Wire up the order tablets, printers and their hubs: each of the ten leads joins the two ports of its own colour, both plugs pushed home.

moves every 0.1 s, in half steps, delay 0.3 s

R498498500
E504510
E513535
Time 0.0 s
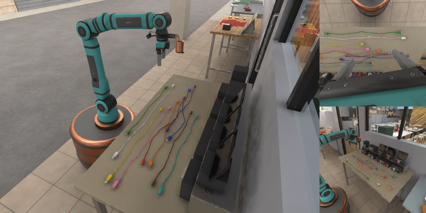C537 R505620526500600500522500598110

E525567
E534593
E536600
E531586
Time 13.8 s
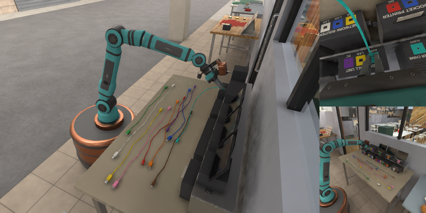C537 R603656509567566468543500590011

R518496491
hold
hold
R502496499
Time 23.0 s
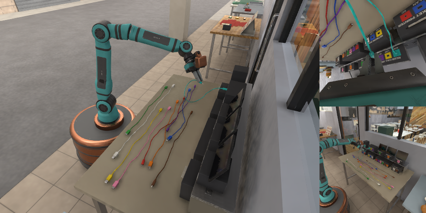C537 R570649520543568441581500559011

R614486572501456499500
R623492548502460499500
R625496526502468499500
R611498506502476499500
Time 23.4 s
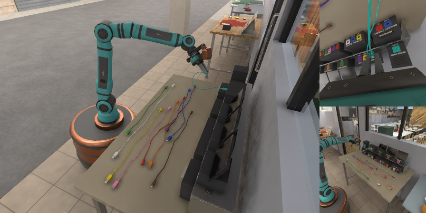C537 R584644539557568454562501578011

R586498490
R552496488
R522496490
R505496496499500498500
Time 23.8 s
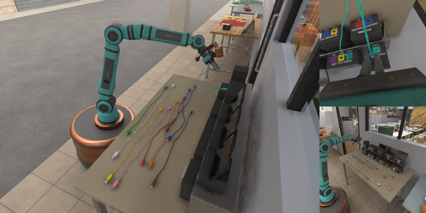C537 R608643546565569468543501590011

hold
hold
R499498498
hold
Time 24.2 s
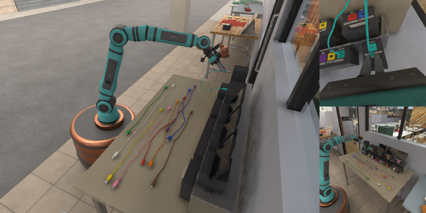C537 R612643544566568469542500591011

hold
hold
hold
hold
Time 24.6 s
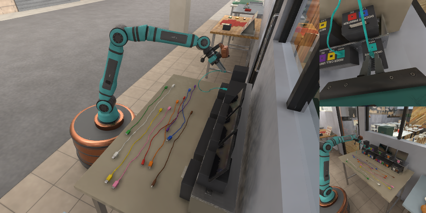C537 R613643544566568469542500591011

R497498499
R496498497
hold
hold
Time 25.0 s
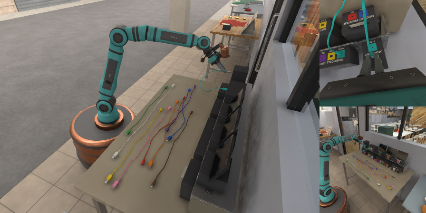C537 R613643544566568469542500591011

hold
hold
R505506496499500498500
R512518492
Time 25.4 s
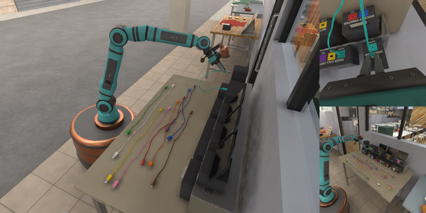C537 R612643544566568469542500591011

R515540491499498498500
R515556491
R512554492
R513540494501500497500
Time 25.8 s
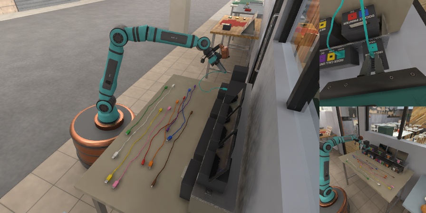C537 R614645543567567468542500591011

R513522494
R516510493
R517502490
R521498488
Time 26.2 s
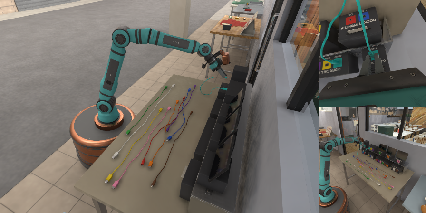C537 R616654542568567469542500591011

R521496488
R524496489
R522496490
R518496492
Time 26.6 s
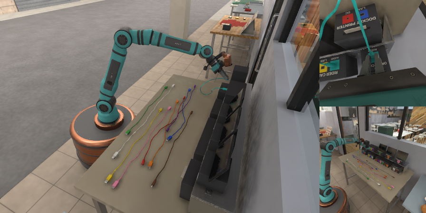C537 R620656540568567469542500591011

R516496492498500496500
hold
R501498497
R496498500
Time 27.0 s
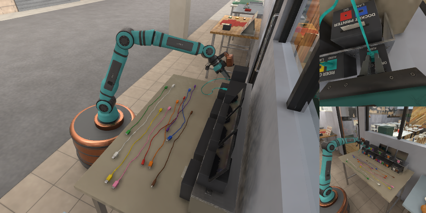C537 R622655539567568469542500591011

R494498501
hold
hold
hold
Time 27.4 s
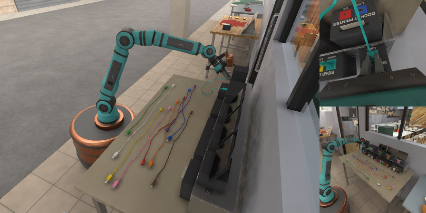C537 R622655539567567469542500591011

hold
hold
hold
R496498500500500500516
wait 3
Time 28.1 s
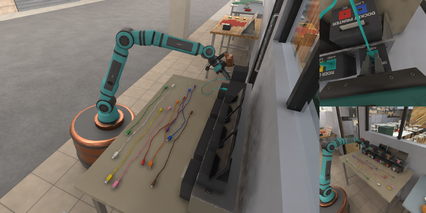C537 R622655539568566469542500591011

R491488504
R476474511
R447458520500502500500
R415452526500506500500
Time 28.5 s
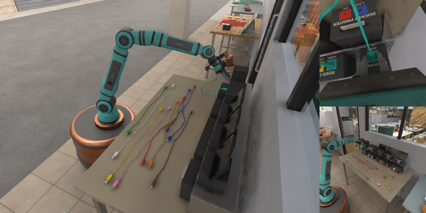C537 R622655539568567469542500591027

R389460527500510500500
R374478524500514500500
R368496509501520502500
R367506488501524502500
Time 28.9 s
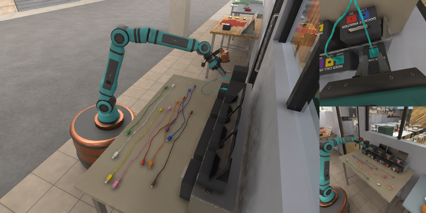C537 R612649543567566467544500590027

R375510458501526502500
R389514427501528502500
R407516401501530502500
R425516384500532503500
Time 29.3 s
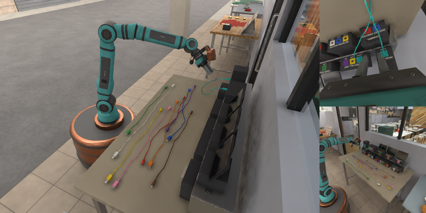C537 R589648544563567460554500584027

R433516376498532501500
R438516373499530501500
R438518371500530500500
R439516372500530500500
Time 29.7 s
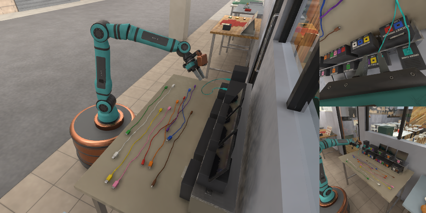C537 R572652524553567448570500571027

R439516372500530500500
R440516372499530502500
R438518373499530502500
R439518373499530502500
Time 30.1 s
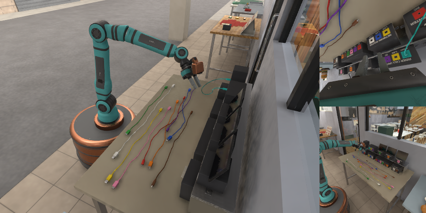C537 R561655501543567440582499558027

R437516373499530502500
R438516373500530500500
R438516372500530500500
R439516374500530500500
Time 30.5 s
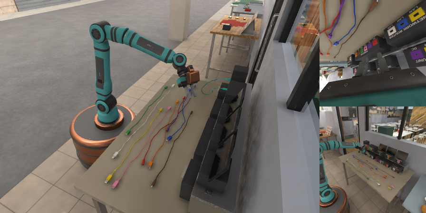C537 R550659479531568433591500542027

R439516374499530502500
R440516375499530502500
R440516375498530501500
R439516375498530500500
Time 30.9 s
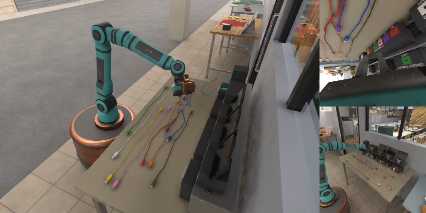C537 R540662459520568430596499527027

R440516374498530500500
R440516376500530500500
R441516375500530500500
R439516376500530502500
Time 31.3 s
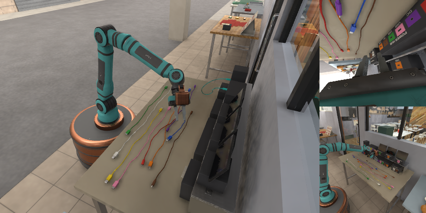C537 R528666434505568427600500507027

R440514377500530502500
R440516378498530500500
R440514378498530500500
R438516378498528500500
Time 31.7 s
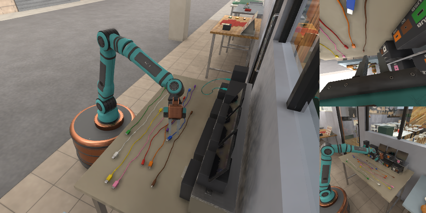C537 R519669415494568427600500491027

R440514380500528500500
R442516383500528500500
R449512398498524501500
R460510423498518501500
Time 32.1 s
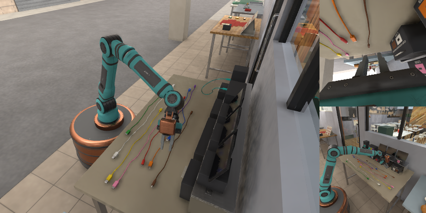C537 R507672390479569430596500471027

R475502452498512501500
hold
R496496495
hold
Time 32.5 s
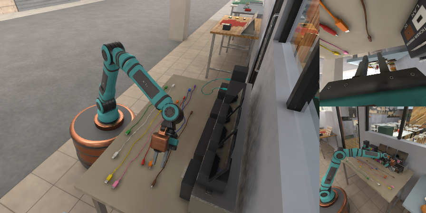C537 R499675374470569433591500459027

hold
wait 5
R500496504
hold
hold
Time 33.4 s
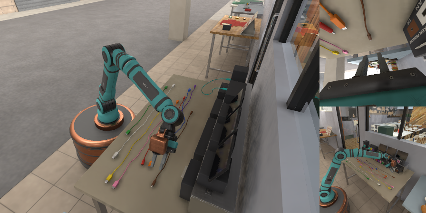C537 R499675373470568433591500459027

hold
R495516494
R489538485500502500500
R485572476
R483588473
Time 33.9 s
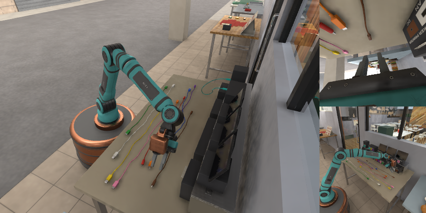C537 R499675374470568433591500459027

R486582480
R491564491
R497532499
R499512503
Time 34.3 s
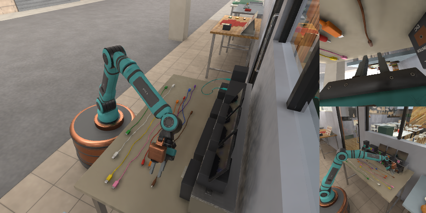C537 R497686370469568434591500458027

hold
hold
hold
R499496503500502500473
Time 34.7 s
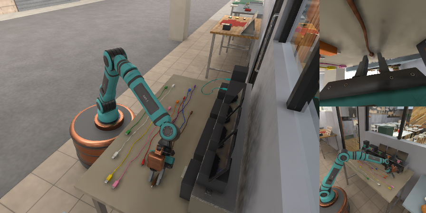C537 R496695368469568434591500458027

hold
hold
hold
R498486501500496500500
R498466501500490500500
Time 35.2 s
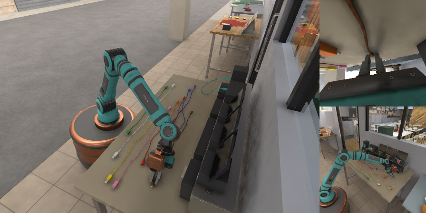C537 R496695368468568434590500457011

R499448503500480500500
R502438504499470498500
R502444506499460498500
R504456505499456498500
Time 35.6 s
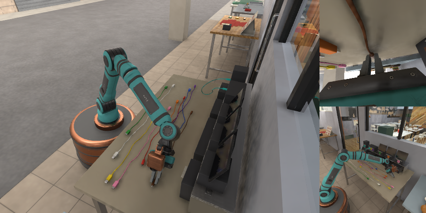C537 R496693368470568434591501459011

R504468505500456500500
R505474505500456500500
R507474505500454500500
R505474508500454498500
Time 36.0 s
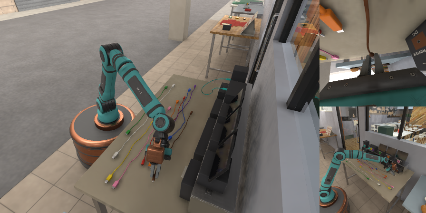C537 R497684369485568429598500480011

R504474506500454498500
R506474506500456498500
R505474507500456500500
R505474507500456500500
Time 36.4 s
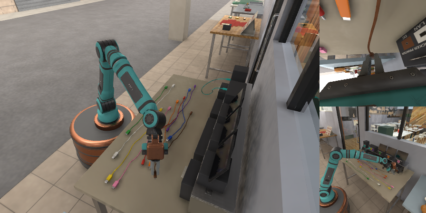C537 R498679369508569428599500511011

R506474508500454500500
R506476507498454499500
R508478506499454497500
R511480506501454498500
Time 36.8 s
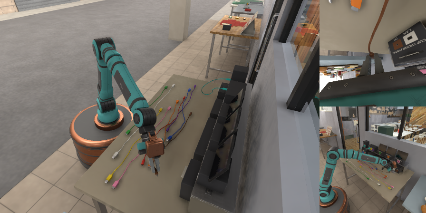C537 R499676370525569432594500534011

R515484507500454500500
R520488507500454500500
R520490507498454499500
R521494507500454497500
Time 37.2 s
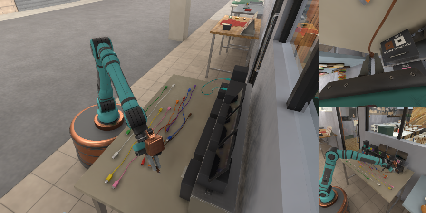C537 R501672371545569443579500562011

R530494503499456499500
R542494495500458500500
R553496489500468500500
R553498483500480500500
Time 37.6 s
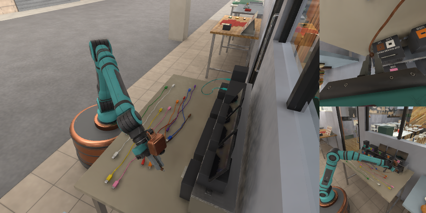C537 R505671372559568457558500581011

R538498487
R519496493
hold
hold
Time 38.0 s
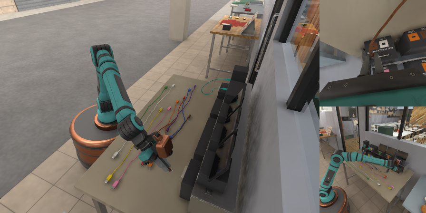C537 R513671370566569468543500590011

R499496503
hold
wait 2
R504520500
R510544498499500498500
